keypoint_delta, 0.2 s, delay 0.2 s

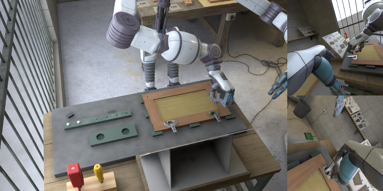R 362 964 859, -18 91 -38, 61 -19 -76, 5, tips 24 40 133, 26 77 135, 9 54 92. L 626 887 892, -42 91 -7, 59 33 74, 119, tips 21 14 152, 30 -130 154, 6 -130 154. Base. Camera 1078, 0 72 69, 100 0 0

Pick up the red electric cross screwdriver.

R500497499497501503503499497t500500500i500500500m500500500 L500500500t500500500i500500500 B500500500
